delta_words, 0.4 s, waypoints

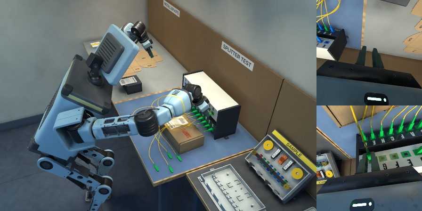R 269 985 1216, 47 86 19, -39 1 92, 11. L -46 874 1696, 36 92 13, -35 0 94, 19. Base. Camera 1149, 0 61 80, 100 0 0

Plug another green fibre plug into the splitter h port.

R right 4 up 2 away 4 close 10 L right 1 B500500500
